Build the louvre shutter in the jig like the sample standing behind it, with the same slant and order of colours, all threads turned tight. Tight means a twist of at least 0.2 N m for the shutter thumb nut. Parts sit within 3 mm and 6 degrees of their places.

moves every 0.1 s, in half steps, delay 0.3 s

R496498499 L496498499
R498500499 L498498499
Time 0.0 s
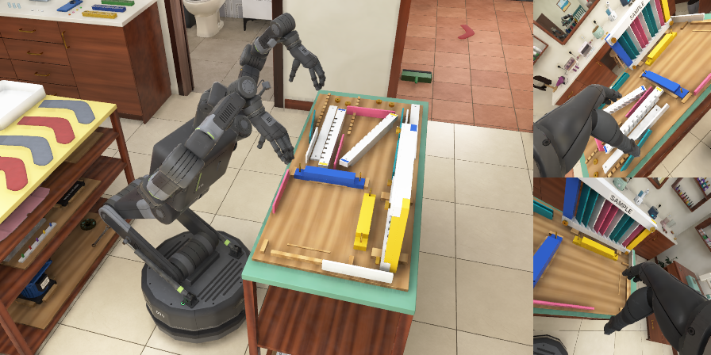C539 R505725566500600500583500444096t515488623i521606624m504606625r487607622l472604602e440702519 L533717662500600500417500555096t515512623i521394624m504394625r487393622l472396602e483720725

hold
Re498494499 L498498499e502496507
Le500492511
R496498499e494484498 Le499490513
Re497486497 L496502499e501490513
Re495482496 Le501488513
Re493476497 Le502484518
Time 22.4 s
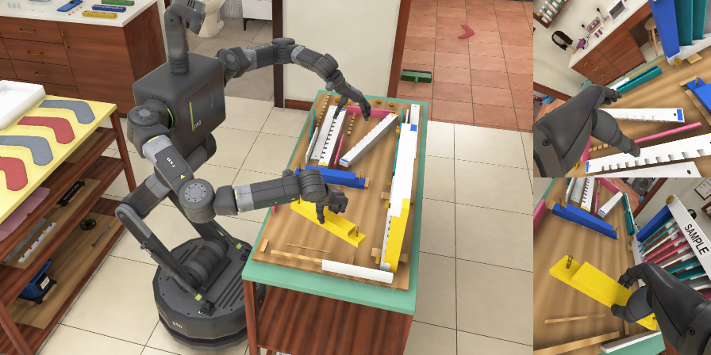C539 R543758525501600500566500575034t515521625i524570625m506570625r490543556l478542551e453716499 L577746649500600499401500511096t515512623i521394624m504394625r487393622l472396602e514710720

R456508470499460502500e495494496
R459518474499464502500t503526493i499487497
R466526476500470500500
R477532487500482500500
R489532494
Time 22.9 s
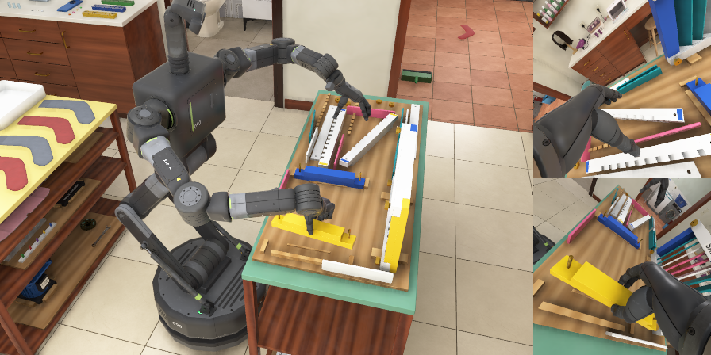C539 R532761518500600500537500593034t515521625i524570625m506570625r490543556l478542551e450717497 L577746649500600499401500511096t515512623i521394624m504394625r487393622l472396602e514710720

R496522499
hold
hold
hold
hold
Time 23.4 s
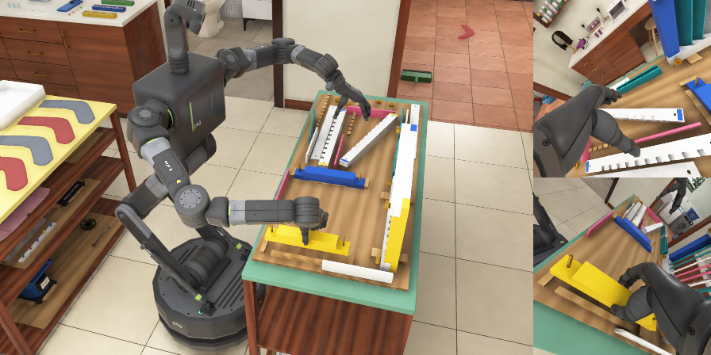C539 R529768515500600500527500596034t516521625i524571626m506570625r490543556l478542551e449720497 L577746649500600499401500511096t515512623i521394624m504394625r487393622l472396602e514710720

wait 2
R497514501500498504500
R499530504502498507500
R500540504501498509500
R502536501
R500528500
R499520497500500500500t501525493i498488497
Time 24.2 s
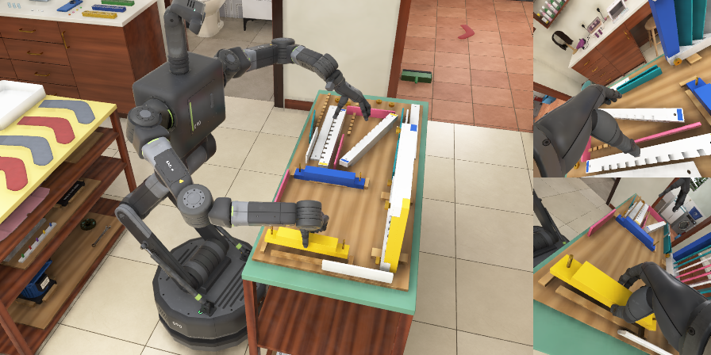C539 R529772516497600500526500597034t516521625i524571626m506570625r490543556l478542551e451721499 L577746649500600499401500511096t515512623i521394624m504394625r487393622l472396602e514710720

R498510495
R500504496
R500500496
R500498496499500497500t502526492i499487497
R497500497
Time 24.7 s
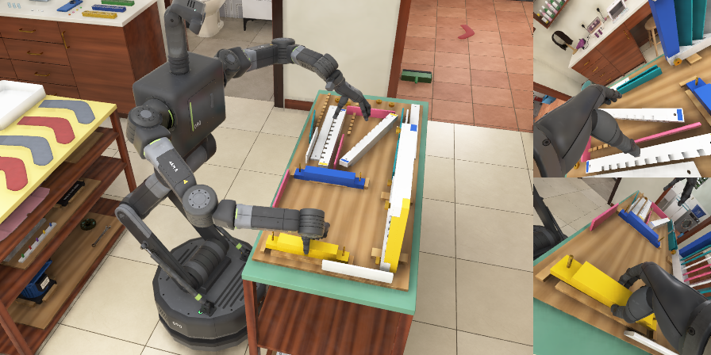C539 R529778515495600500526501597035t515521625i524571626m506570625r490543556l478542551e453723501 L577746649500600499401500511096t515512623i521394624m504394625r487393622l472396602e514710720

R496502499498500495500
R496504499
R496504499500500496500
R496504500500500496500
R494504500498500495500
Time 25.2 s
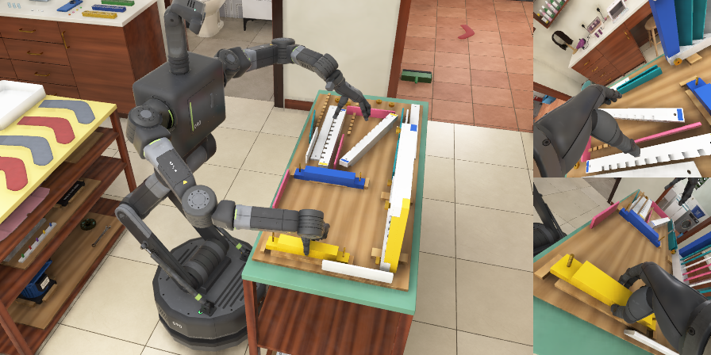C539 R529779515497600499526501597034t516522624i524571626m506571626r490543556l478542551e453724501 L577746649500600499401500511096t515512623i521394624m504394625r487393622l472396602e514710720

hold
hold
hold
hold
hold
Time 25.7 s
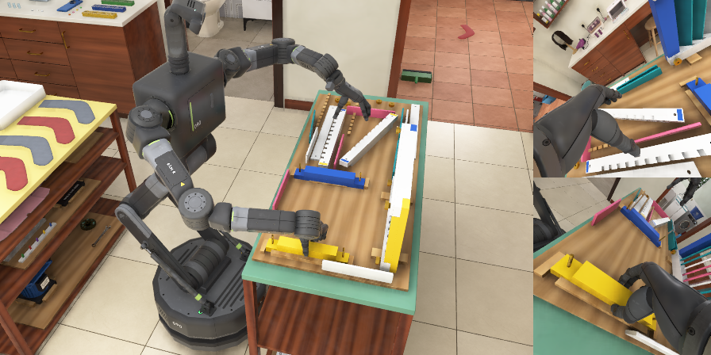C539 R529780515500600498526501597034t516522624i524571626m506571625r490543556l478542551e451725500 L577746649500600499401500511096t515512623i521394624m504394625r487393622l472396602e514710720

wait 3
Li501500500r500508501l500501501
Li502500500m501500500r500538496l502520507
Li502500500m502500500r502563471l505552498
Lr502554450l507562471
Lr502527451l505541452
Lr501505473l502514464
Ll500500482
Lr500499497
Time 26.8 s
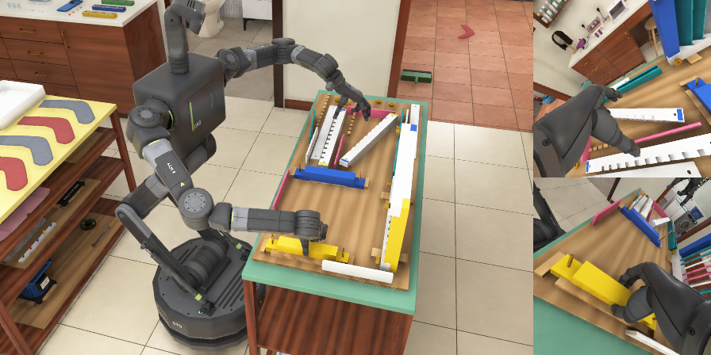C539 R529780515500600498526501597034t516522624i524571626m506571626r490543556l478542551e450725500 L577746649500600499401500511096t515512623i523394624m506394625r489455595l477448600e514710720

R498498499t500513497i499493499m500493498 Lt500495501i501509501m500506500l501499496
Rt500501500i500499500m500499500 Lt500489501i501514501m500511500r500500499
Rt500499500i500501500m500501500 Lt500489501i500514500m500512500
Rt500499500i500502500m500502500 Lt500488500i500511500m500512500
Rt500499500i500502500m500502500 Lt500488500i500512500m500512500
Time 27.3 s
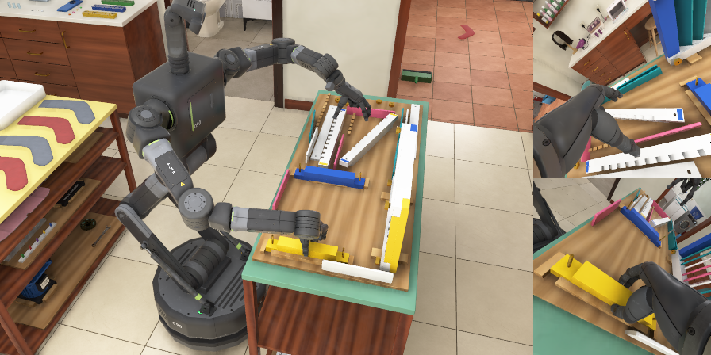C539 R529780515500600498526501597035t516521624i524571626m506571626r490543556l478542551e450725500 L577746649500600499401500511096t515511623i523397625m506395625r490460566l478461560e514710720

Rt500498500i500503500m500503500 Lt500487500i500513500m500512500
Rt500493500i500507500m500507500r500499502l500499503 Lt500487500i500512500m500512500
Rt499495500i500506500m500506500r500498506 Lt500489500i500512500m500512500
Ri500503500r500499505l501498506 Lt500490500i500511500m500512500
Rl501499503 Lt500491500i500505500m500512500
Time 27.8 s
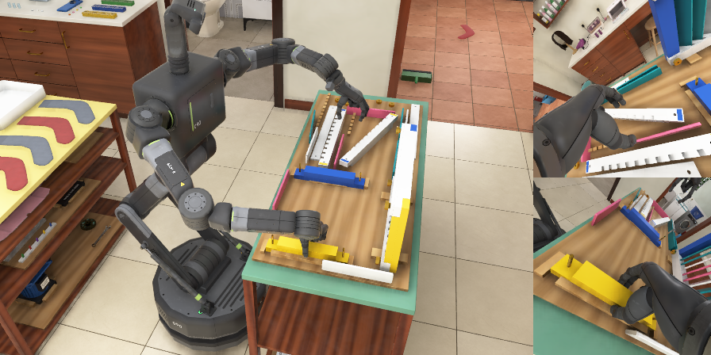C539 R529780515500600498526502597041t516519624i524574626m506574626r490543556l478542551e451725500 L577746648500600499401500511059t515492624i524419625m506415625r490460566l479461559e514710720

Rr500500502 Lt500491500i500504500m501505500
Rr500500502l500500502 Lt500497500m501504500
Rt500501500r500500502 Lt500496500m500502500
Rr500500502 Lt500498499i500502499m500503499
Rr500500502l501500502 Lt500492498i499505499m500505498r500499498l500500498
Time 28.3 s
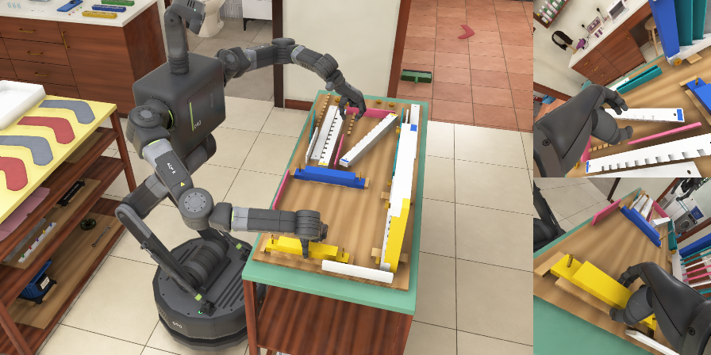C539 R529780515500600498526502597051t515514624i524579626m506580626r490541562l478540556e451725500 L577746649500600499401500511029t515476624i524432625m506432625r490460566l479461559e514710720

Lt500499500i500500501m500499500r500499500l500501500
R498490499r500499501 L490498492i500498501m500499501
R498472499r500499501 L475500480500502500500r500500501l500500501
R496452499e498474489 L457502462
R496442499 L440506445500504500500
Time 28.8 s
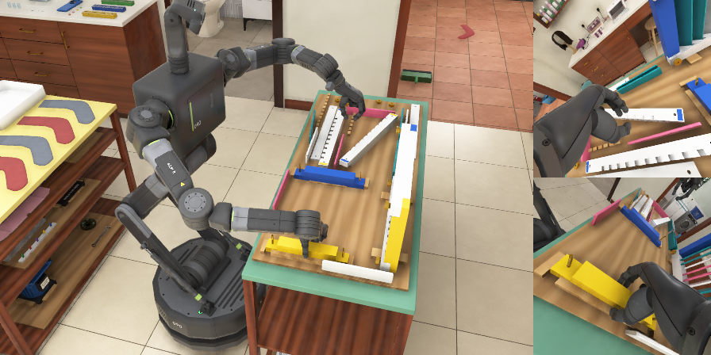C539 R529780515500600498526502597050t515514624i524579626m506580626r490541565l479539559e451725500 L577746649500600499401500511018t515470623i523437625m507436624r490459565l479461558e514710720

R491442495500506500500 L427508434500506500500
R485448490502516501500 L419512426500506500500
R477458481502528501500 L417512426500506500500
R472476477503534499500 L417514426500506500500
R469490475501538498500 L419516426502506501500
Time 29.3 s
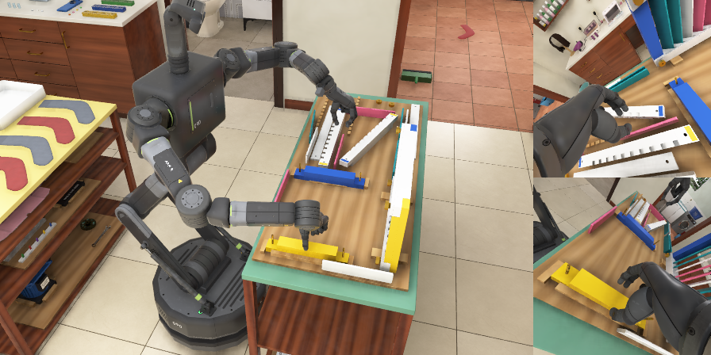C539 R529770515500600498527502596050t515514624i524579626m506580626r490540566l479539559e449720498 L566747639500600499401500514023t515472624i524434626m506434625r490459566l478461559e517714717

R467492475500540500500 L419518426502506501500
R469492475500540500500 L421520427500506500500e530546415
R469492475500538500500e439490475 L420524429500506500500e525544411
R469494475500538500500 L420526429e525534407
R469492473500540500500 L420526429500504500500e529512406
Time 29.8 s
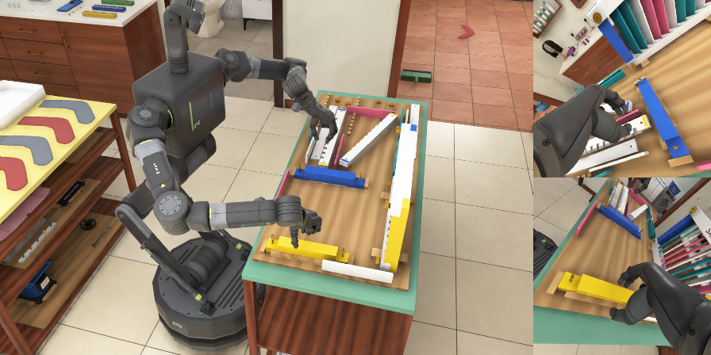C539 R522764509500600499553501585050t515514624i524579626m506580626r490540566l479539559e436720490 L546752620500600500402500519023t515472624i524434626m506434625r490459566l478461559e525725701

R469494475501540498500 L420530429500506500500e532492403
R467494475501540498500 L422532430500506500500e531482401
R468492477500540500500 L425532433500506500500e524480398
R469490475500540500500 L430530437e515480399
R470492478500538500500 L442526450501504503500e509480414
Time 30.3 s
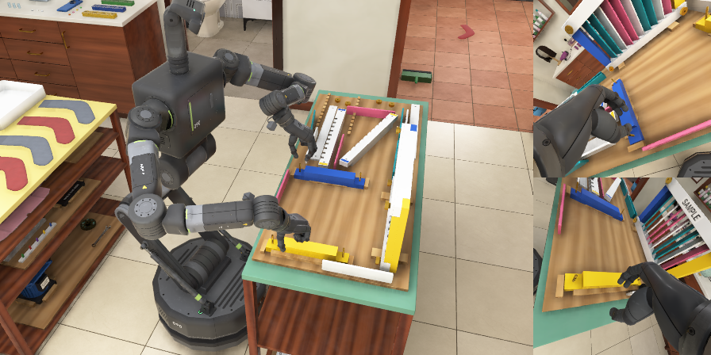C539 R515763503500600499579501562050t515514624i524579626m506580626r490540566l479539559e421717485 L526759602500600500403501523023t515472624i524434626m506434625r490459566l478461559e532731678

R469492475500538500500 L458518465e508478434
R470492478500540500500 L473510481500502500500e505482459
R470492478500540500500 L488502493
R470492478500540500500
R470492478500540500500
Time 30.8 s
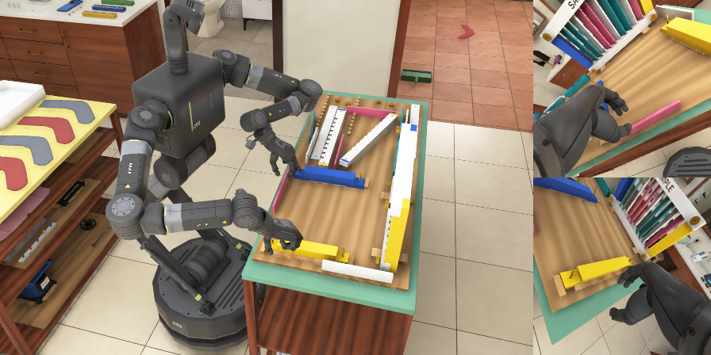C539 R507762496500600499595500532050t515514624i524579626m506580626r490540566l479539559e408714483 L511766588500600500403500526023t515472624i524434626m506434625r490459566l478461559e535726655

R471490476500540500500
R471492476500540500500
R469492475500540500500
R470492478500540500500
R470492478500538500500
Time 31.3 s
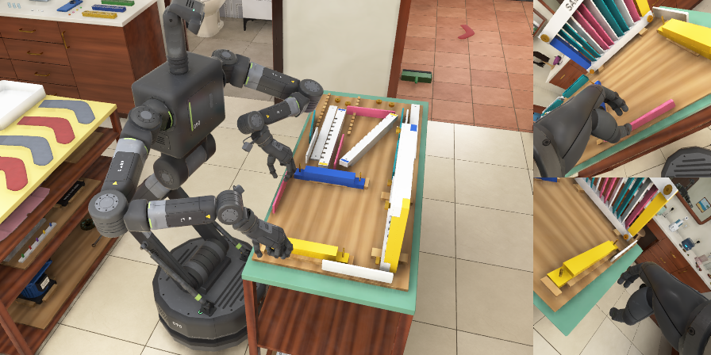C539 R500760490500600500600500498050t515514624i524579626m506580626r490540566l479539559e398711482 L509766586501600500404500527023t515472624i524434626m506434625r490459566l478461559e536725653

R470492478500538500500
R470492478500540500500
R470492478500540500500
R471492476500540500500
R471492476500540500500
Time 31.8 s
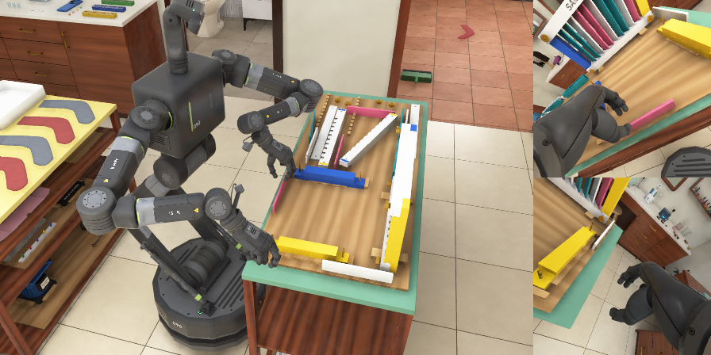C539 R493759484500600500594500465050t515514624i524579626m506580626r490540566l479539559e391708483 L509766586500600500404500527023t515472624i524434626m506434625r490459566l478461559e536725653

R470492478500538500500
R472494479500536500500
R477494483499530502500
R485496488499522502500
R491496495500514500500
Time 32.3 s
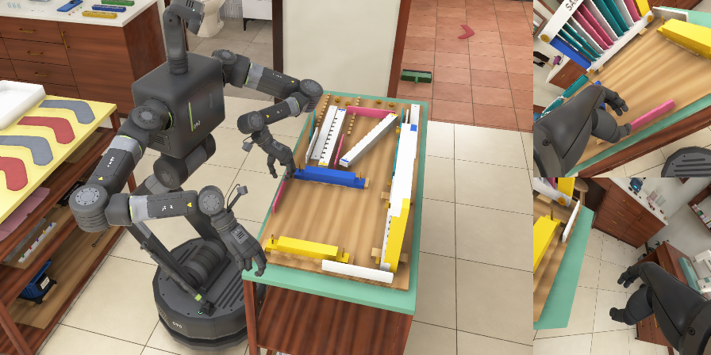C539 R485758478501600500576500435050t515514624i524579626m506580626r490540566l479539559e387707484 L509766586500600500404500527023t515472624i524434626m506434625r490459566l478461559e536725653

R496496499
hold
hold
hold
hold
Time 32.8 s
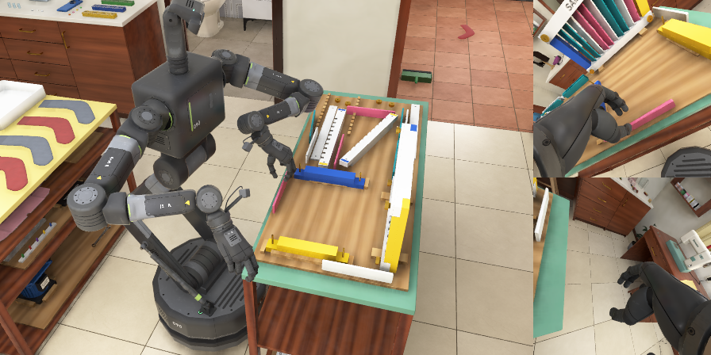C539 R481757474501600500564500423050t515514624i524579626m506580626r490540566l479539559e386706484 L509766586500600500404500527023t515472624i524434626m506434625r490459566l478461559e536725653

R500498504 L500500504
R502498505 L502502505
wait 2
R501498503
hold
L499500502
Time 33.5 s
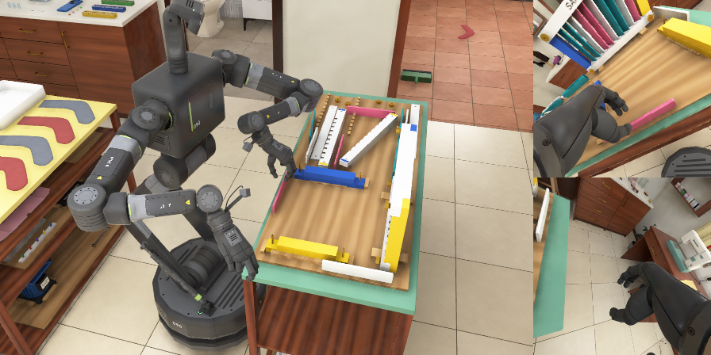C539 R482757475501600500564500423050t515514624i524579626m506580626r490540566l479539559e387707484 L510767587501600500404500527023t515472624i524434626m506434625r490459566l478461559e536725654

L499514502e503494499
L499532502e504490500
L501546503e501500503
L501550503e497512507
L499544504e495518507
L499534502
L499520502
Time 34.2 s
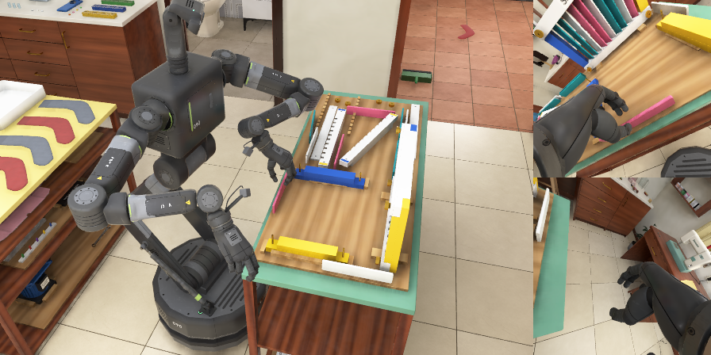C539 R482757475501600500564500423050t515514624i524579626m506580626r490540566l479539559e387707484 L510772587501600500404501527023t515472624i524434626m506434625r490459566l478461559e536724654

hold
L499500502499502502500
hold
hold
hold
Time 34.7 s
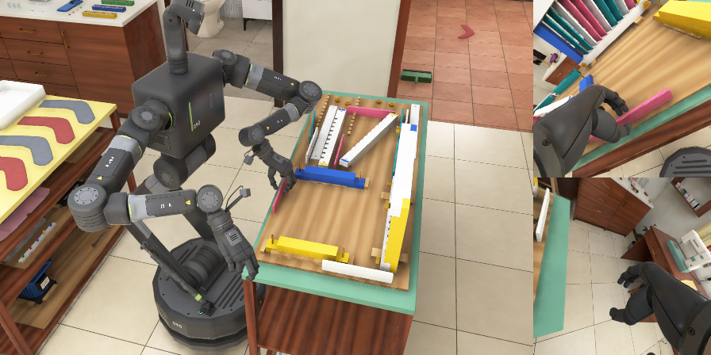C539 R482757475501600500564500423050t515514624i524579626m506580626r490540566l479539559e387707484 L509780587501600500404501527023t515472624i524434626m506434625r490459566l478461559e535727655

hold
Lt500495500i500506500m500505500
hold
Lt500495500i500507500m500506500
Lt500496500i500507500m500506500
Lt500496500i500506500m500506500
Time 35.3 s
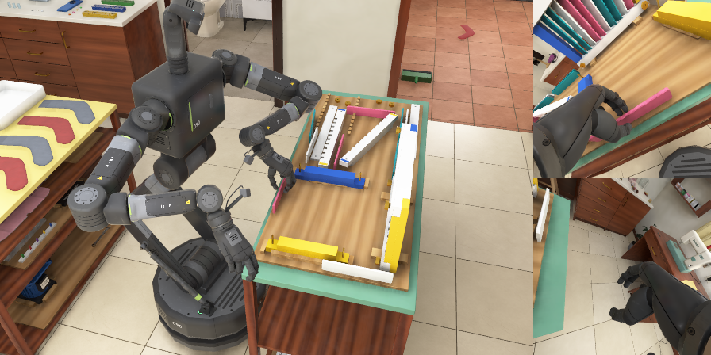C539 R482757475501600500564500423050t515514624i524579626m506580626r490540566l479539559e387707484 L509780587500600500404500528018t515470624i524437626m506437626r490459566l478461559e535727655

Lt500496500i500507499m500506499
Lt500496500i500506499m500506499
Lt500497499i499503499m500502499
Lt501490496i499504498m499503498r500500498l500500498
Lt502484494i498506497m499505497r500500497l501500497
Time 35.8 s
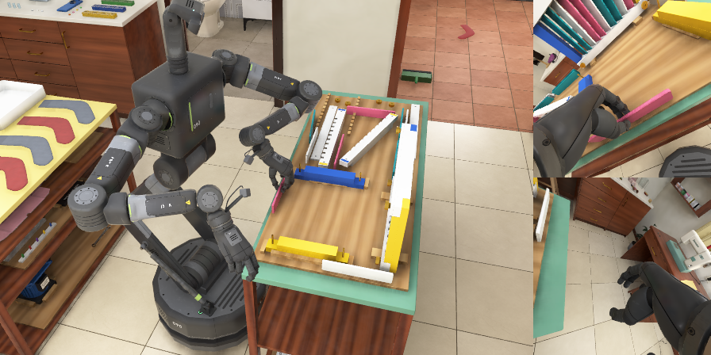C539 R482757475501600500564500423050t515514624i524579626m506580626r490540566l479539559e387707484 L509780587500600500404500527004t515465625i524446626m507445625r490459566l478461559e535727655

L501490503t502484494i498507497m499506497
L501470503i498508497m500507497r500500497l501499497
L499452502r500500497e510472491
L499442502l500500498e515454484
L501440503m499507496r500500497l500500498e516436480
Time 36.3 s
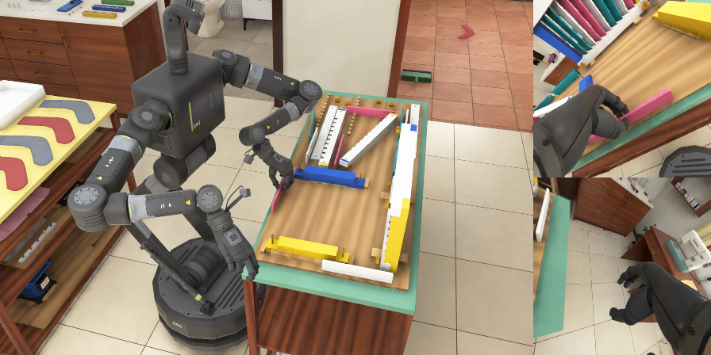C539 R482757475501600500564500423050t515514624i524579626m506580626r490540566l479539559e387707484 L510779587500600500404500527002t515463624i524446625m506446625r490459563l479461557e535727655

L504438501e519420484
L522440509r500499497l500499498e518406505
L554452521e516418549
L584466532e510440587
L603476539r500499498l500499499
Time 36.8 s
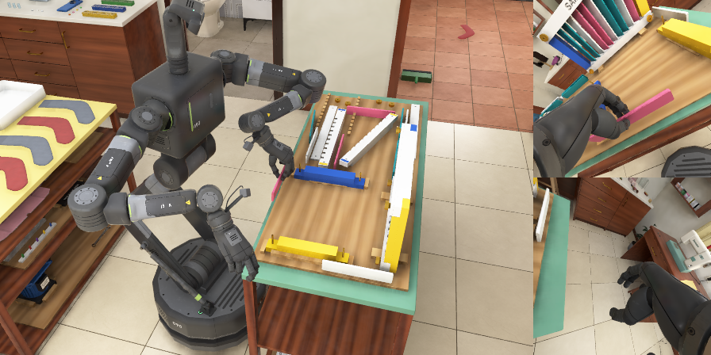C539 R482757475501600500564500423050t515514624i524579626m506580626r490540566l479539559e387707484 L510765587500600500404500528002t515463624i524446625m506446625r490460559l479460553e539715653

L609482539
L612484538
L610488537
L611490540
L611494540
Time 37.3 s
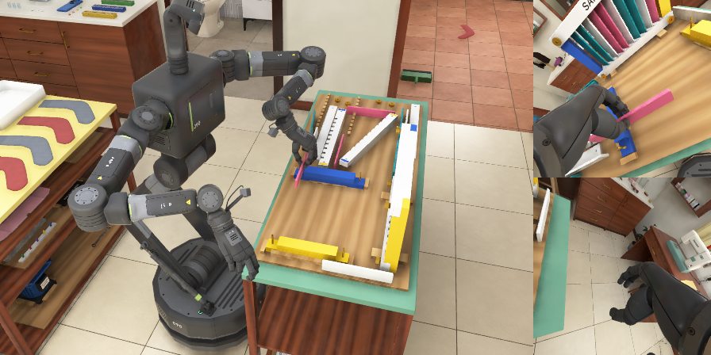C539 R482757475501600500564500423050t515514624i524579626m506580626r490540566l479539559e387707484 L532758595499600500404499528002t515463624i524446625m506446625r490458556l478458551e540701672

R499498502 L613496541
L613500541
L611506540
L609508539
L609510539
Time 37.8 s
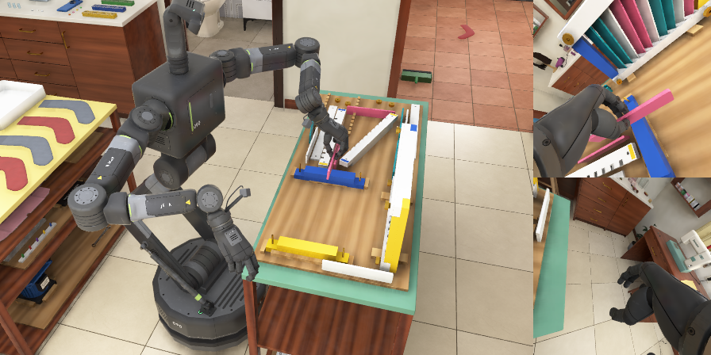C539 R482757475501600500564500423050t515514624i524579626m506580626r490540566l479539559e387707484 L560757604499600500404499528002t515463624i524446625m506446625r490458556l478458551e536699689

L607510539e499500502
L602510536e502500494
L585510530e504502489
L561512521
L534512511
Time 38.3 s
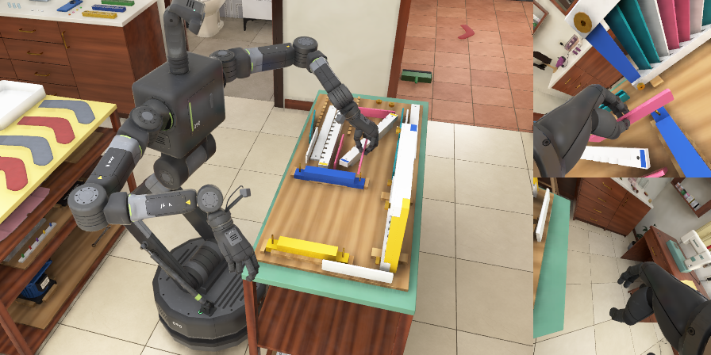C539 R482757475501600500564500423050t515514624i524579626m506580626r490540566l479539559e387707484 L588760614499600500404499528002t515463624i524446625m506446625r490458556l478458551e534700694

L513506505
hold
hold
hold
hold
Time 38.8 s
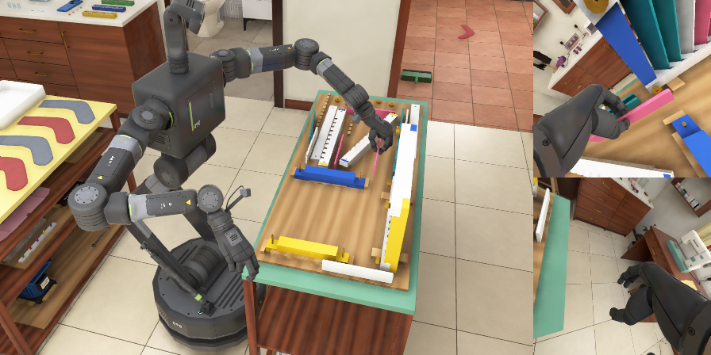C539 R482757475500600500564500423050t515514624i524579626m506580626r490540566l479539559e387707484 L599762617499600500404499528002t515463624i524446625m506446625r490458556l478458551e535701691

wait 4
L497496501
hold
hold
hold
L497514501499500497500
L499532502
L499552502498498495500
L500560500497498492500
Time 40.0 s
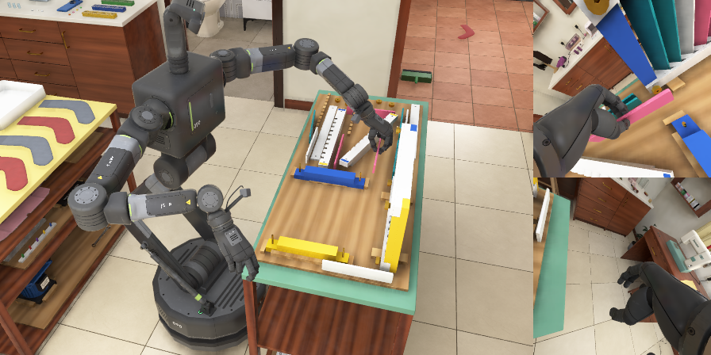C539 R482757475500600500564500423050t515514624i524579626m506580626r490540566l479539559e387707484 L599762617500600500404500528002t515463624i524446625m506446625r490458556l478458551e535701691

L499560502497498492500
L499550502498498495500
L499536502
L498522499e503504493
L498510499
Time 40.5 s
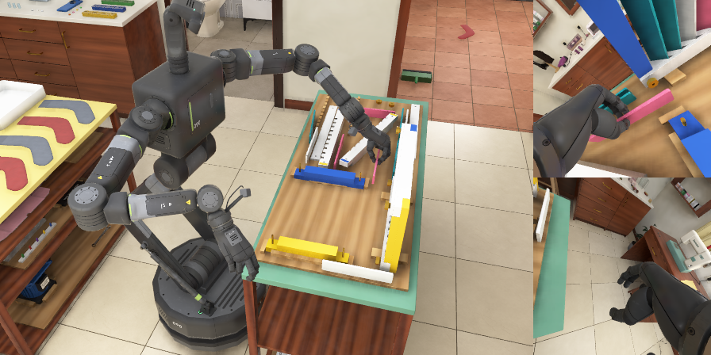C539 R482757475500600500564500423050t515514624i524579626m506580626r490540566l479539559e387707484 L600775617505600498404505526002t515463624i524446625m506446625r490458556l478458551e535707691

L500502500
L499498502
hold
hold
hold
hold
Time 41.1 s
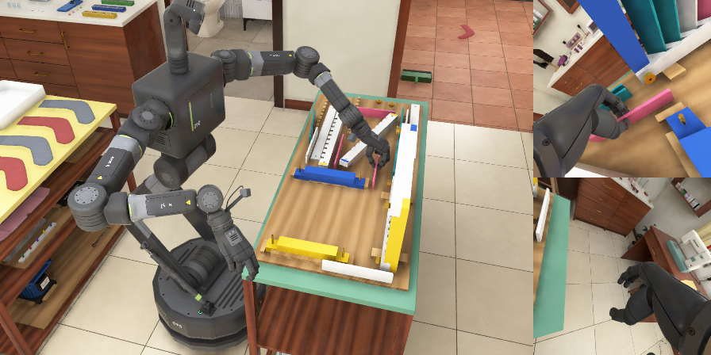C539 R482757475500600500564500423050t515514624i524579626m506580626r490540566l479539559e387707484 L600780617505600498404505526002t515463624i524446625m506446625r490458556l478458551e535709690

Lt501493498i499505499m500503499
Lt499500500i500501500m500501500
Lt500501500i500499500m500499500
Lt500501500i500498500m500498500
Lt500501499i500497499m500498499
Lt500502500i500497500m500497500
Lt500505500i500493500m500494500r500501504l500501501
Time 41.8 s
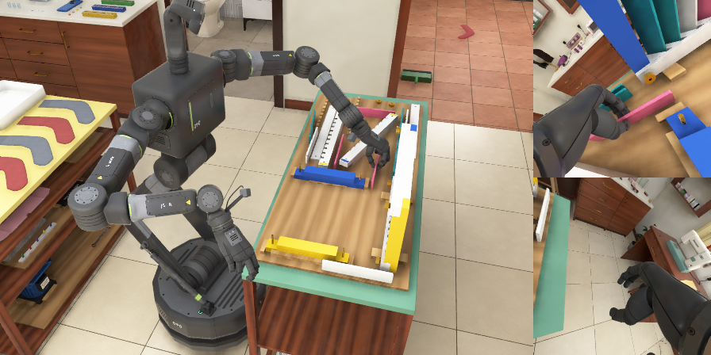C539 R482757475500600500564500423050t515514624i524579626m506580626r490540566l479539559e387707484 L600780617505600498404505526005t515465624i524445626m506445625r490458556l478458551e535709690

Ll501503503
Lt500502501r500503504l501502505
Lr500501505
L499488502t500499500l500500502
L499470502r500499503l500500502
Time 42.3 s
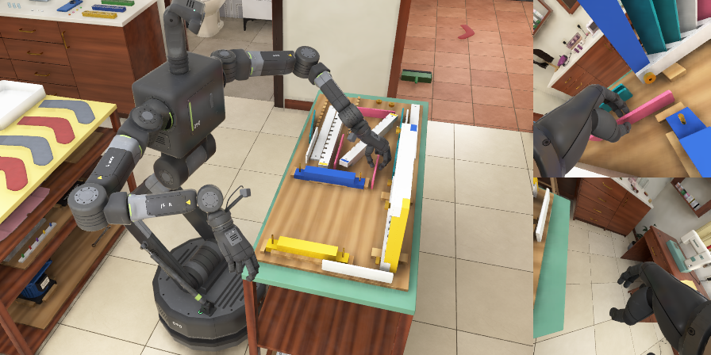C539 R482757475500600500564500423050t515514624i524579626m506580626r490540566l479539559e387707484 L600780617505600498404505526016t515470624i524438626m506438625r490459560l479461553e535709690

L499452502r500500502
L498442506r500500502l500500502
L498442527500506500500l500500502
L501446560502514501500
L502458591501522503500
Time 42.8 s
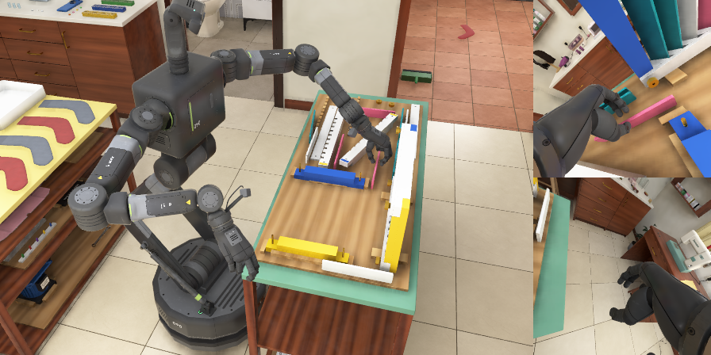C539 R482757475500600500564500423050t515514624i524579626m506580626r490540566l479539559e387707484 L600774617505600498404506526016t515469624i524437626m506438625r490460565l479461558e535707691

L503472606500526504500
L504484615500526504500
L505496617501528503500
L505504611503528503500e459490553
L505512605503526503500
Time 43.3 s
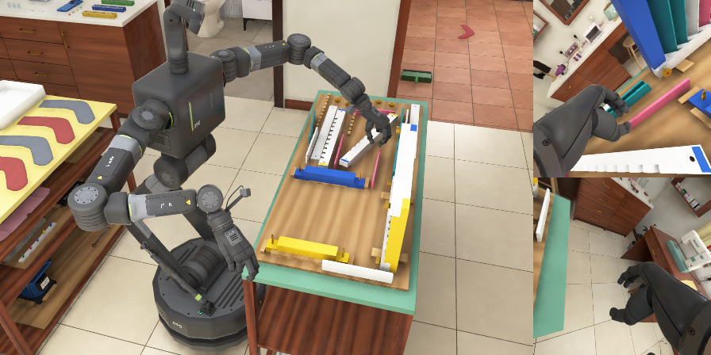C539 R482757475501600500564500423050t515514624i524579626m506580626r490540566l479539559e387707484 L600764636503600498409503540016t515469624i524437626m506438625r490460566l478461559e528702705

L503512589504522501500
L500512566502516501500
L500506539500510500500
hold
hold
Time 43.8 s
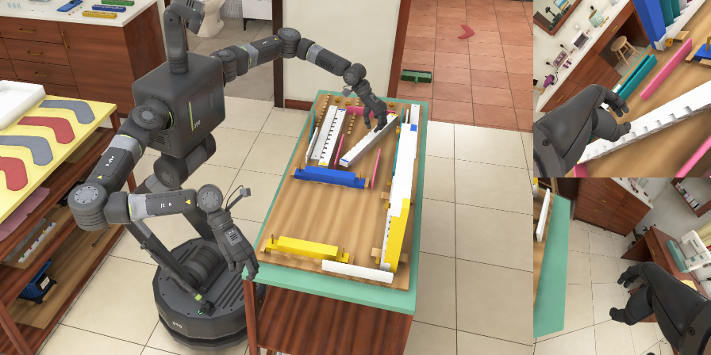C539 R482757475501600500564500423050t515514624i524579626m506580626r490540566l479539559e387707484 L601766661501600500419501558016t515469624i524437626m506438625r490460566l478461559e519701717

L499498497
hold
hold
hold
hold
hold
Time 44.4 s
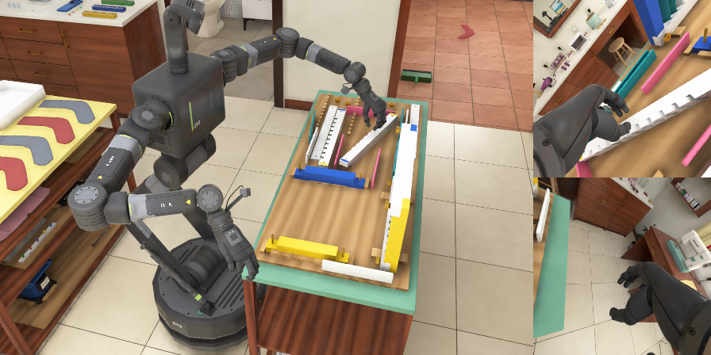C539 R482757475501600500564500423050t515514624i524579626m506580626r490540566l479539559e387707484 L601767664500600499420501561016t515469624i524437626m506438625r490460566l478461559e517701718

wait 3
L500504500t500506500i500495500m500494500
L500510500502500501500t500511500i500489500m500489500
L498512499t500516500i500484500m500484500
L498512499t500513500m500487500
L498512499
L500512500
L500510500
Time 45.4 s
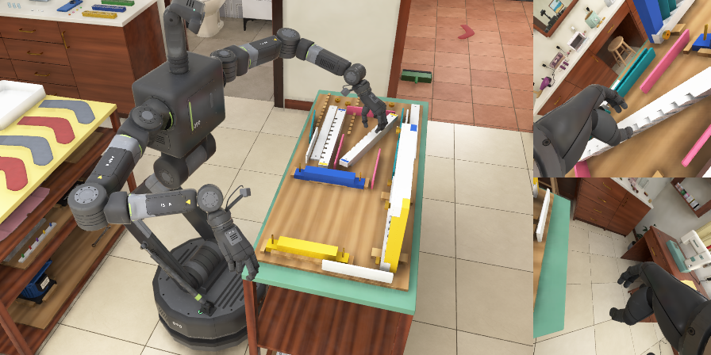C539 R482757475501600500564500423050t515514624i524579626m506580626r490540566l479539559e387707484 L601768664500600500420500561042t515481624i524424626m507424625r490460566l478461559e518701718

L500510500
L498512499
L497512501
L499514502
L500518500
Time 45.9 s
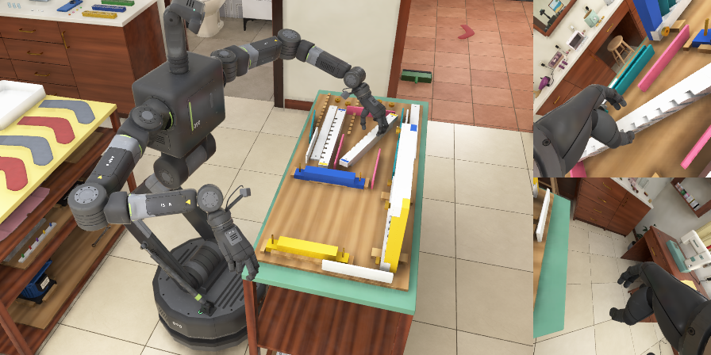C539 R482757475501600500564500423050t515514624i524579626m506580626r490540566l479539559e387707484 L601772664500600500420500561052t515487624i524420626m507419625r490460566l478461559e518702717

L498524499500502500500
L498528499
L500532500
L500530500
L498520499
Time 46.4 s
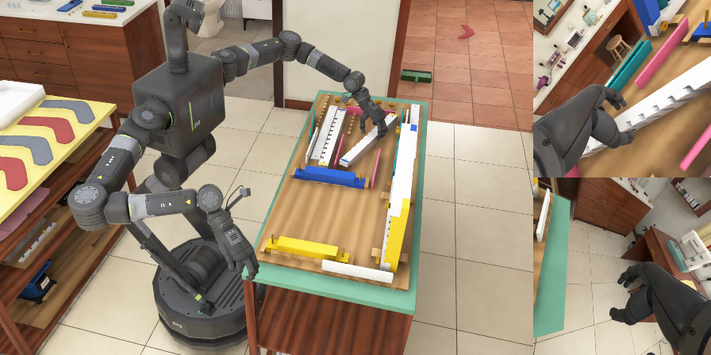C539 R482757475501600500564500423050t515514624i524579626m506580626r490540566l479539559e387707484 L601777664500600500421500561052t515487624i524420626m507419625r490460566l478461559e519704717

hold
hold
hold
hold
hold
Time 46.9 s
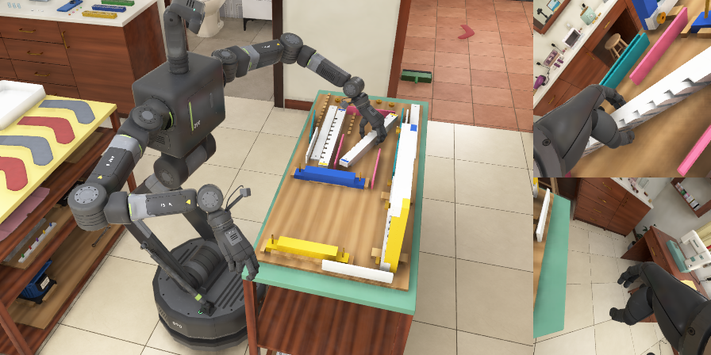C539 R482757475501600500564500423050t515514624i524579626m506580626r490540566l479539559e387707484 L601782664500600500421500561052t515487624i524420626m507419625r490460566l478461559e520706715

hold
Lt500493500i500506500m500506500
Lt500488500i500512500m500511500
Lt500488500i500513500m500512500
Lt500491500i499507500m500505500
Lt500503500i499502499m500502500
Lt501489497i499508498m500505498r500500499l501500499
Lt503476493i498514496m499511496r500500497l501500497
Lt504466488i498518495m499515494
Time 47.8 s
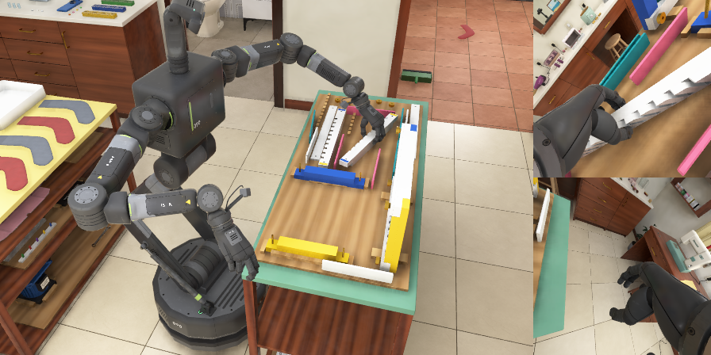C539 R482757475501600500564500423050t515514624i524579626m506580626r490540566l479539559e387707484 L601782664500600500421500561034t514479625i524430626m507430626r490460566l478461559e520706715

L500488500r500500497
L500468500i498519494m499515494r500500497l500500498
L500450500t503469490i498518495m499514495l501500498
L498440499t503471490i498517495r500500497l501499498
L498434499500500500500t503473492i498516496m500512496r500500497l500499498
L497432497t503476493i498514496m500511496l500500498e495478509
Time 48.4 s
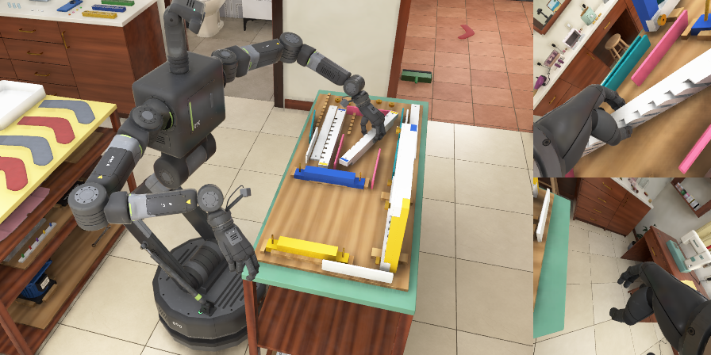C539 R482757475500600500564500423050t515514624i524579626m506580626r490540566l479539559e387707484 L601779665500600500421500561030t515476624i524432626m506431625r491460561l479461556e520705716

L490438488500508500500t502478494m500510497r499499498l500500498e495480507
L476452474500520500500t502480495i498512497m500509497r499499498l500499498
L464466461500532500500t502481495m500508497
L458480454500538500500i499511497r500499499
L456488451499540502500r500498499l500499499
